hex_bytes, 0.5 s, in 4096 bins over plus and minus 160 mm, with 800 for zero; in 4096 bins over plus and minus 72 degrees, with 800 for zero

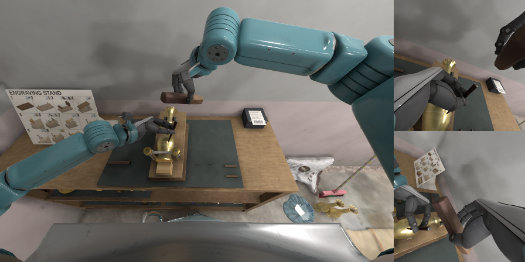R -42 279 363, -5 100 0, -62 -3 79, 29, tips 14 25 124, 23 68 125, 7 70 125. L -99 399 316, 89 45 3, 19 -32 -93, 4, tips 16 -36 125, 23 -56 126, 7 -55 125. Base. Head 0 52. Camera 643, 0 79 61, 100 0 0

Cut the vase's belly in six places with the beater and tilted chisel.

97C7CDAB7800800800DB081680180C800800800800800800800800800800800800FFF800800800800800800800800800800800800800800
